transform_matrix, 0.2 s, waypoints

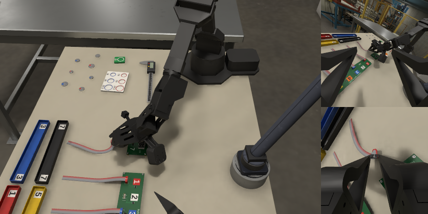R 371 -93 28, 62 -12 -78, -62 -69 -38, 16. L 276 192 204, 40 -91 -12, -83 -41 38, 66. Camera 242 434 731, 0 -69 -72, -100 1 -1
right matrix: 0.487 -0.619 0.617 0.371 -0.718 -0.685 -0.121 -0.093 0.497 -0.384 -0.778 0.028; gripper: 0.016
left matrix: 0.393 -0.828 0.401 0.276 0.053 -0.415 -0.908 0.192 0.918 0.378 -0.119 0.204; gripper: 0.066

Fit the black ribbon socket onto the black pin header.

right matrix: 0.650 -0.448 0.614 0.366 -0.501 -0.860 -0.098 -0.096 0.572 -0.244 -0.783 0.028; gripper: 0.006
left matrix: 0.392 -0.828 0.401 0.276 0.055 -0.414 -0.909 0.192 0.918 0.379 -0.117 0.204
